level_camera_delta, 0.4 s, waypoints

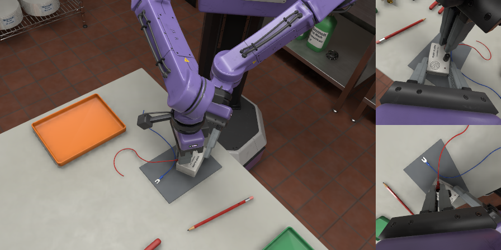R 42 702 474, 0 100 1, -27 -1 96, 10. L 74 728 515, -33 61 -72, -91 0 41, 49. Camera 758, 6 78 63, 100 -7 0

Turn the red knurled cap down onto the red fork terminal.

R500501499500501500510 L499501499500500500486
